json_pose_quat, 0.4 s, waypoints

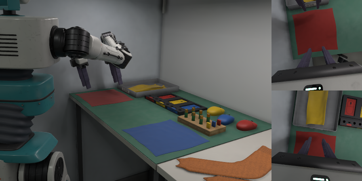R 630 -326 85, 14 -22 -97, -83 -56 1, 47. L 522 -164 84, 14 -22 -97, -83 -56 0, 47. Base. Camera -922 -495 474, 96 4 -27, 5 -100 2
{"right": {"position": [0.630, -0.326, 0.085], "rotation": [0.065, 0.876, -0.465, 0.112], "gripper": 0.047}, "left": {"position": [0.522, -0.164, 0.084], "rotation": [0.062, 0.876, -0.464, 0.115], "gripper": 0.047}, "base": [0.000, 0.000, 0.000]}

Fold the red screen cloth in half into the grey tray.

{"right": {"position": [0.632, -0.330, 0.034], "rotation": [0.064, 0.877, -0.463, 0.113]}, "left": {"position": [0.524, -0.168, 0.034], "rotation": [0.062, 0.876, -0.463, 0.116], "gripper": 0.048}, "base": [0.000, 0.000, -0.001]}
